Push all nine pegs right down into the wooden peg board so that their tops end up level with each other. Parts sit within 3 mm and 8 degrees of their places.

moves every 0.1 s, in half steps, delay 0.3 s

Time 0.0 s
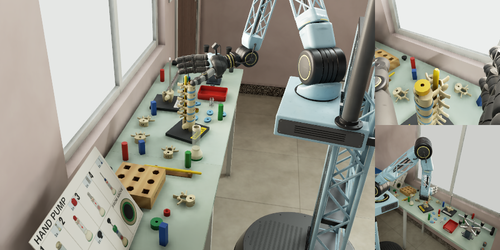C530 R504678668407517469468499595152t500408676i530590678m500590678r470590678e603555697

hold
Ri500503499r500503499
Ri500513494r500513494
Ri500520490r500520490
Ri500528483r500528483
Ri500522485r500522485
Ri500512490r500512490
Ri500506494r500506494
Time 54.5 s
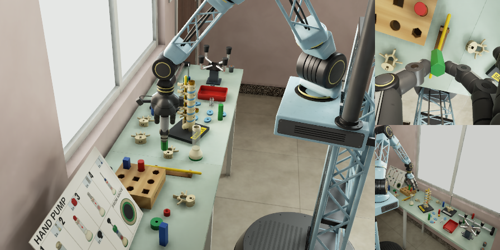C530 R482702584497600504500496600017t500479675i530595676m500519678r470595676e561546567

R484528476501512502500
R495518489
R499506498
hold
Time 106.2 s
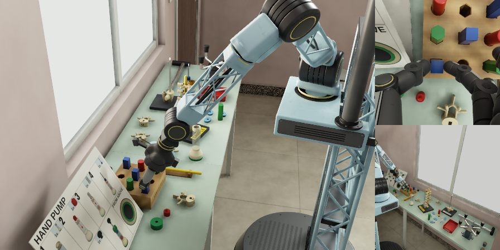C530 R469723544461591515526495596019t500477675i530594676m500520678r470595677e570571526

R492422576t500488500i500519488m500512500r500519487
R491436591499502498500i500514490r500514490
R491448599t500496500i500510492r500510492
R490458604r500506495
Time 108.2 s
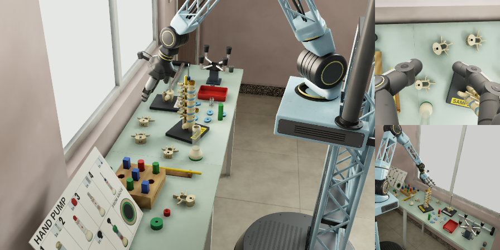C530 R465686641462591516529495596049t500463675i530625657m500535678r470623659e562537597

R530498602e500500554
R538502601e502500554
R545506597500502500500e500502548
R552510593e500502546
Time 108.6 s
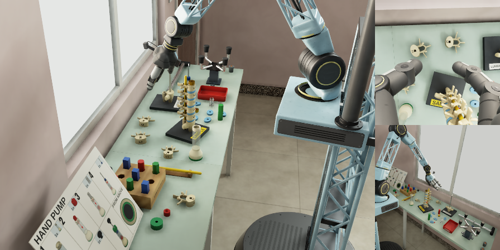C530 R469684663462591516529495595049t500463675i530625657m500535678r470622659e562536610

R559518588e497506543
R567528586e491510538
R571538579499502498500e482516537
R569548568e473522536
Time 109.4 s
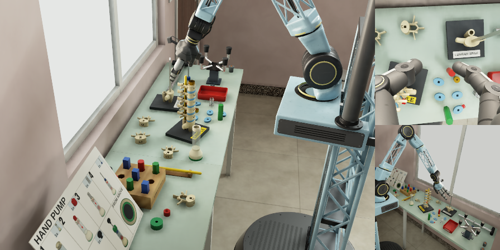C530 R493693701463592516531496595049t500463675i530625657m500535678r470622659e559539629

R527598519e440564548
R516590510
R508568506
R503542503
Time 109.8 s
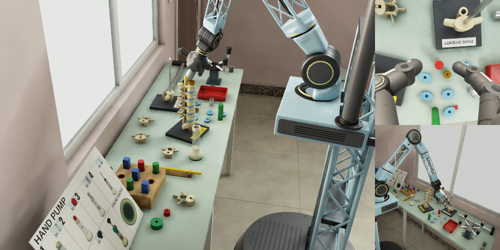C530 R504711710463592516531496595049t500463675i530625657m500535678r470622659e552548643

R500518500
hold
hold
hold
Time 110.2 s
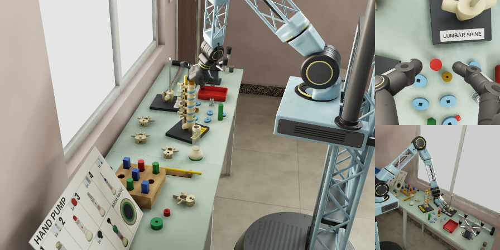C530 R506726711463592516531496595049t500463675i530625657m500535678r470622659e541559648

R500510500t500502500m500497500r500502498
R499520498t500506500m500494500
R499528498t500509500m500491500
R499532498t500511500m500489500r500503497
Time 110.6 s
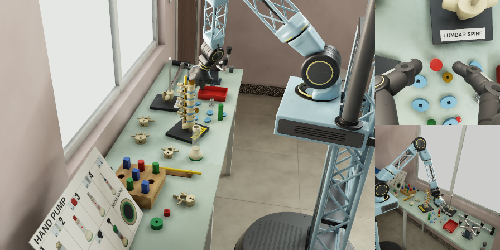C530 R506727711463592516531496595049t500463675i530625657m500535678r470622659e540560648

R500528500t500511500m500488500
R500524500t500501500m500499500
R500514500t500506499i500497503m500490497r500502498
Rt500514495i500494505m500478491r500499501
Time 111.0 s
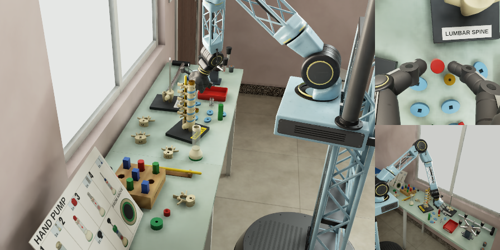C530 R506733711463592516531496595030t500472675i530625657m500525678r470621660e536565648

R500502500t500523491i500493506m500466484r500496504
Rt500523491i500492506m500468485r500493505
Ri500492506r500492506
Ri500492506r500492506
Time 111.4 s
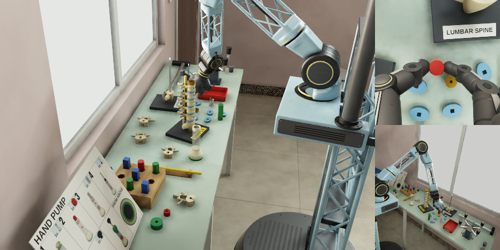C530 R506736711463592516531496595019t500476675i530621660m500519677r470619662e533568649

R500496500i500492505r500492505
R500486500t500521492i500492505r500494504
R500472500t500520492i500492505m500469485
R500452500i500492505r500495502
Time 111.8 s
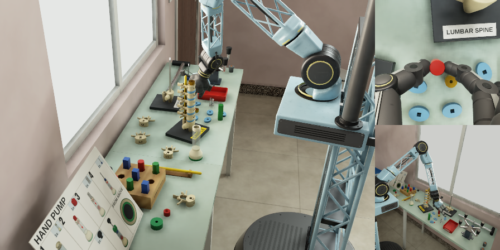C530 R506736711463592516531496595018t500478675i530612667m500519677r470611668e533568649

R499432498500498500500i500492505m500470486r500497502
R494412495500494500500i500493503r500497502
R491398492500492500500r500496502
R484392488500490500500i500497501r500498501
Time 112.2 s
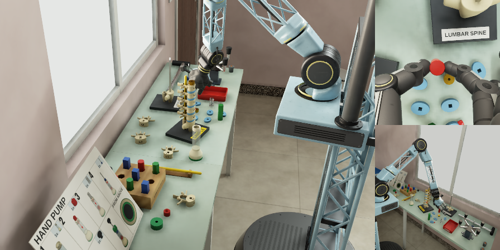C530 R505728711463592516531496595018t500478675i530602673m500519677r470603672e537563648

R480392483498490501500t500519492i500498501
R472398477497490499500r500499500e553448442
R465402469499488498500e539458431
R457412455500488500500e531466430
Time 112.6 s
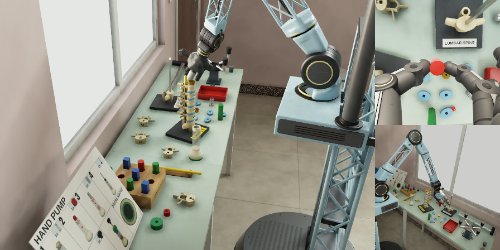C530 R503707709462591514525495597018t500478675i530596675m500519677r470600674e553547644

R452420446500488500500r500497501
R446438435500488500500
R442452422500486500500r500496502
R445468412500486500500
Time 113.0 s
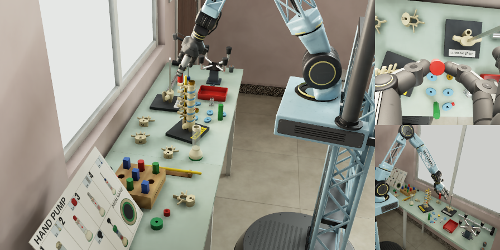C530 R495687701461591511517496598018t500477675i530595676m500519677r470599675e563537631

R451480404500486500500
R460494399498486501500
R470500396498486501500
R480506395500486500500e509494462
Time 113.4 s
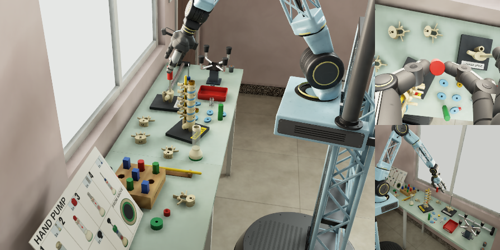C530 R484677684460592507508495600018t500477675i530595676m500519677r470595676e568533619

R487512391500486500500e510496464
R491516390498486501500
R496516392498486501500
R498516394500486500500
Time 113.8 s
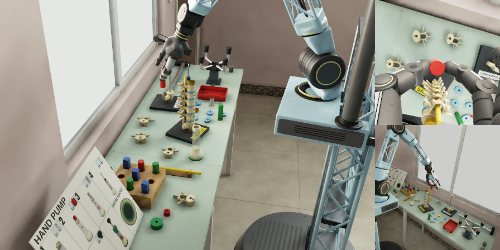C530 R478678662460592503497495600018t500477675i530595676m500519677r470595677e570531611

R500518391500486500500
R500518391497486499500
R499516396498486501500
R500516393500486500500
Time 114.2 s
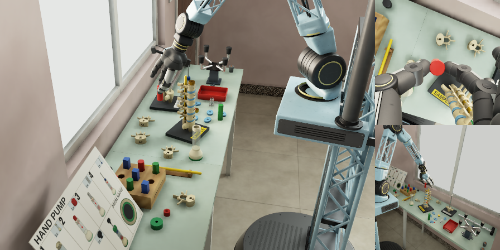C530 R476681638460592499487495599018t500477675i530595676m500519677r470595677e573530606

R500516391500486500500e500504460
R497514390498486501500e498506459
R495512390498488501500e496508461
R494512393498488501500e496508461
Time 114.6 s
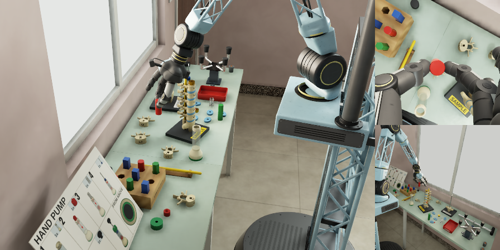C530 R476685615460592495478495597018t500477675i530595676m500519677r470595677e573530600

R493514391500488500500e493512458
R492518394500488500500
R490522394498488501500
R491532398498490501500
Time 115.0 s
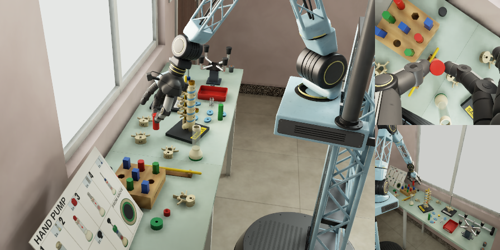C530 R475688592461591491469496595018t500477675i530595676m500519677r470595677e573532591

R493542404500490500500
R491556417500490500500
R493568437498492501500
R494560466
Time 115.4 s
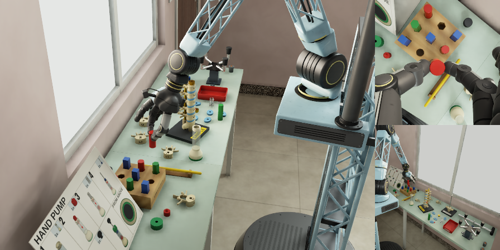C530 R473694570462592488461496592018t500477675i530595676m500519677r470595677e569536582

R496544489498498501500
R501520497
R501506502
hold
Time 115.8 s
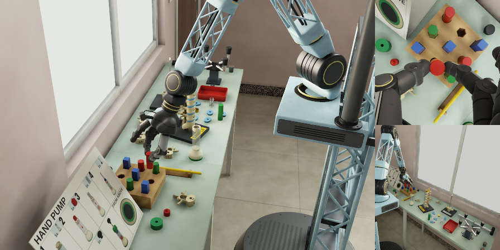C530 R472707558462592486457496590018t500477675i530595676m500519677r470595677e557543581

hold
R501516502
R501534504
R499550504
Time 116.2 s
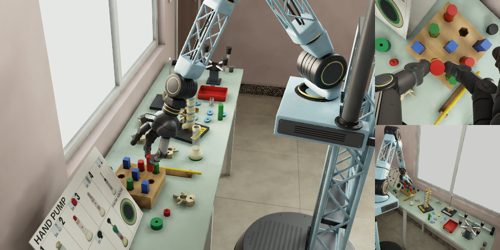C530 R472709558462591486457496590018t500477675i530595676m500519677r470594677e553545586

R499550503
R500538500
R500526500
R500520500
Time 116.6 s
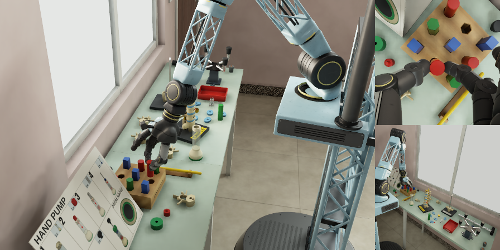C530 R472717559462592486457496590018t500477675i530595676m500519677r470594677e545549595

R500520500
R500524500
R501528502
R498528501
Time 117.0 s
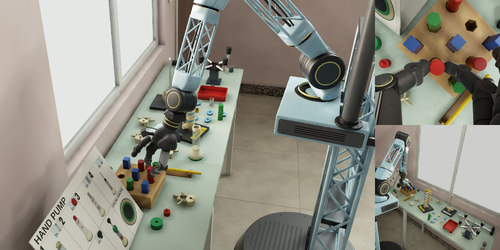C530 R472723558462592486457496590018t500478675i530595676m500519677r470594677e538555602

R498524501
hold
R501508502
Rt500520492m500469485
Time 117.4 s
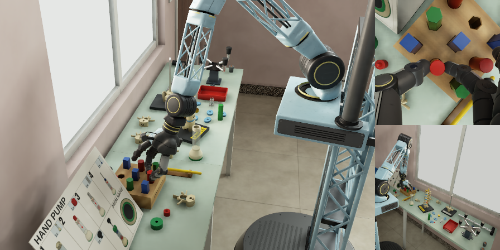C530 R472728558462591485457497590018t500478675i530595676m500519677r470594677e533559605

hold
R499508503501500497500t500515494m500476490
R499504503t500505498m500491497
R501500502t500499500m500500501
R501490502m500501500
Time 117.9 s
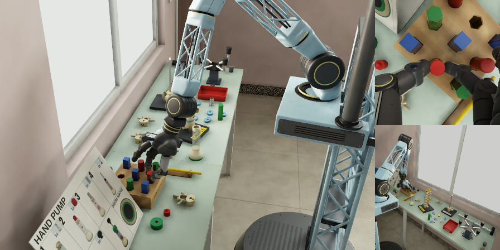C530 R472728558462591485457497590018t500478675i530595676m500519677r470594677e533560606

R501478502
R501466502t500500499m500500499
R503460503t500498500m500502500
R504460505500502500500t500493500i500510495m500508500r500510495
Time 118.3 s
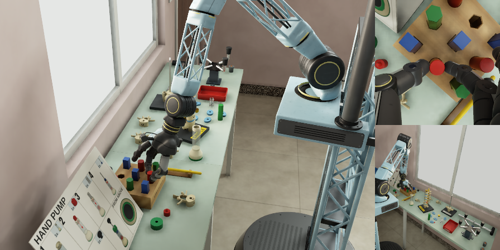C530 R472727559463592486457497590022t500475675i530595676m500520678r470595677e534559603

R504462507500504500500t500489501i500519490m500512501r500517491
R504466507500506500500t500489501i500520488m500512501r500519489
R506466506502508499500i500515490r500516490
R506466506502508499500i500510492r500512491
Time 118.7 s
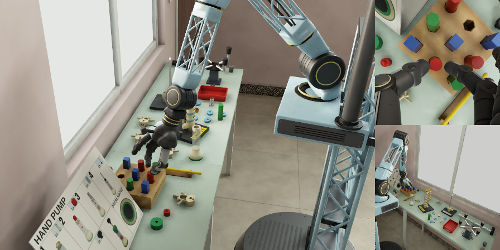C530 R472719559463592486457497590026t500474675i530596676m500523677r470596676e541552599

R506464506500506500500i500509492m500502500r500509493
R508464512500508500500t500498500i500507494
R512466517500508500500r500505496
R512466513502508499500
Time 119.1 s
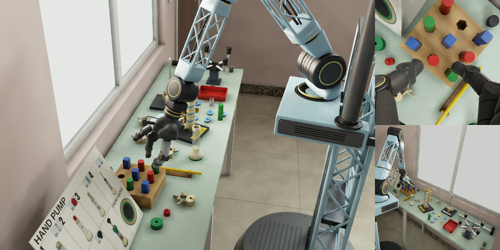C530 R473712560462592488462496592047t500464676i530618663m500534678r470618663e551546589

R512468517502508499500
R512462519500510500500r500502498e549482468
R524448537500516500500e561470487
R535436558502522499500e579464490
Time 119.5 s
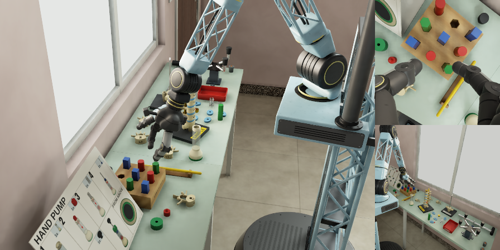C530 R475705563462592490467497594049t500462676i530625657m500535678r470623658e561541579

R542436569502526499500
R545446572502526499500e577470497
R545456578502528499500e568474502
R547460584502530499500
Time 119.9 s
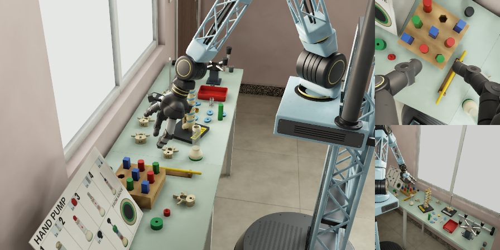C530 R480694571461592494477497597050t500462676i530625657m500535678r470623659e574535575

R548466588502530499500
R549472591501530497500
R547476596501532497500
R547476596502534499500
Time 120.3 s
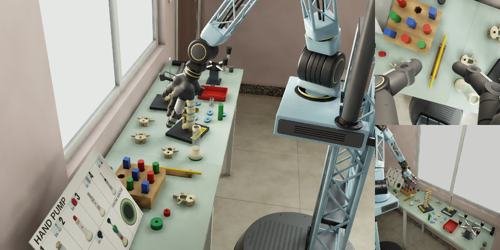C530 R490683587460592502498497600050t500462676i530625657m500535678r470623659e590529577

R545478597502534499500
R544478600502534499500
R540478603503536497500
R540478601503536497500
